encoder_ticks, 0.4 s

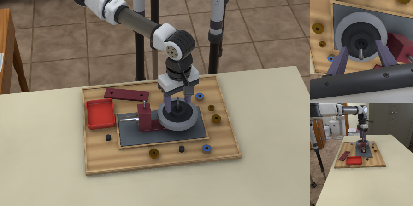R joints 40 103 -90 104 -77 87 22, 722 111 114, 0 0 -100, 67 -74 0, 58. Torso joints 603. Base. Camera 1763 281 1227, -67 -15 -73, -21 98 -1
2500,3222,1030,3229,1169,3042,2294,58,603,0,0,2048

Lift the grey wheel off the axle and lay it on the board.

2499,3203,1004,3239,1144,3020,2301,58,603,0,0,2048
